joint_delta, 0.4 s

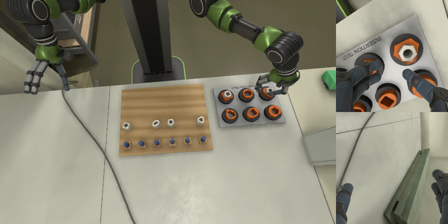R joints 14 -17 138 0 -103 0, 460 -316 255, 82 -21 -53, 51 -13 85, 126, tips 0 -75 146, 12 74 147, -12 74 147. L joints 35 6 94 -15 -66 -156, 457 508 81, -4 -5 -100, 54 84 -6, 34, tips 0 26 145, 12 -25 147, -12 -25 146. Torso joints 645. Base. Camera 771 99 742, -36 -3 -93, 7 100 -6

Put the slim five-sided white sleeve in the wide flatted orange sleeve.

Ri500500500m500500500 L346451559439462613499t500500500i500500500m500501501 B500500500
